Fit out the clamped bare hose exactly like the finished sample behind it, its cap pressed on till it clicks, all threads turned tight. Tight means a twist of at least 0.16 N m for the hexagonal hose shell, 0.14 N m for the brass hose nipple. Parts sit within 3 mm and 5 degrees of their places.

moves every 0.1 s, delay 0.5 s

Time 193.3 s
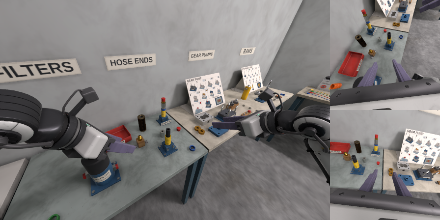C532 R560579348468561572590495544056e619587257 L465574314531581550585500447057e383554254

R482532503492503498500 L500500500500501500500
R489520502495502499500
R495510501
hold
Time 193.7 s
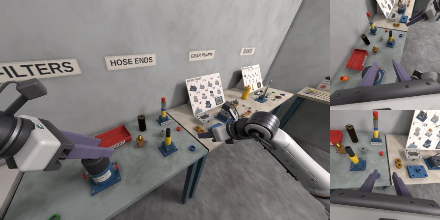C532 R549600351478576561594499535056e613588269 L455567306533579552584500446057e374551242

hold
hold
hold
hold
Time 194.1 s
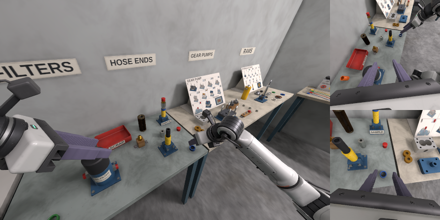C532 R541615353484584551596500529056e603593276 L454566305533579551583500445057e374551240

hold
R499508502
R497516503
R496523505
R497525506
R498520505
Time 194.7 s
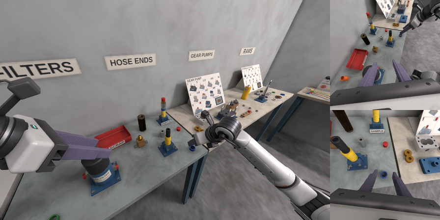C532 R541615353484584551596500529056e603593276 L454566305533579551584500445057e374551240

R499513503
R500506501
hold
hold
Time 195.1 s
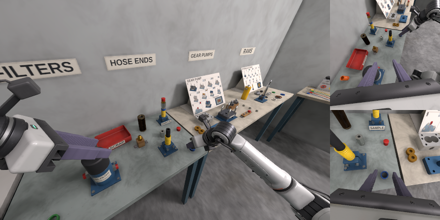C532 R540623355484584551596500529056e602595274 L454566305533579551584500445057e374551240

R500500500500500500460
R500500500500500500460
R500500500500500500460
R500500500500500500460
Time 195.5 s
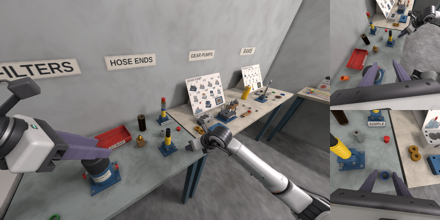C532 R540628356484584551596500529056e602596272 L454566305533579551584500445057e374551240

R500500500500500500468
hold
hold
hold
hold
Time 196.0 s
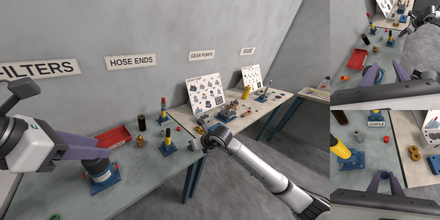C532 R540628356484584551596500529031e602596272 L454566305533579551584500445057e374551240

hold
R499492500
R497483500500499500500
R491471500500497500500
R485461500500495500500e488493523
R480456501499493500500e484489529
R477455501499493500500e491477534
R476456501500493500500e496468536
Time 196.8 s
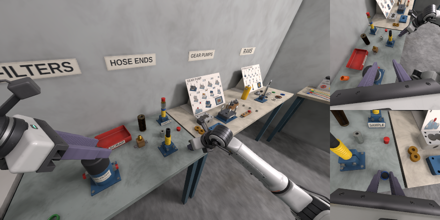C532 R539625356484584552596500530031e602596273 L454566305533579551584500445057e374551240

R475458501500493500500e494467534
R469462501500493501500e486469532
R464466500500494501500e482470529
R462478499500494500500e477480523
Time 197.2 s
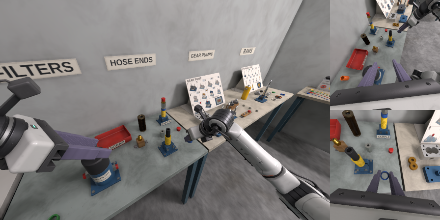C532 R531605356479584549592500538031e597589287 L454566305533579551584500445057e374551240

R462489499500495500500
R471498498500496501500
R483501499
R492502499
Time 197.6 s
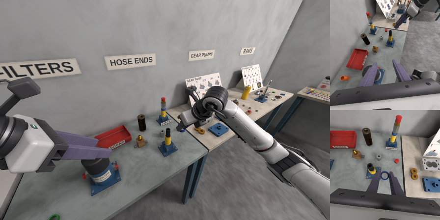C532 R520590356475584548589500546031e593578298 L454566305533579551584500445057e374551241

R497501500500499500500
R500500500
hold
hold
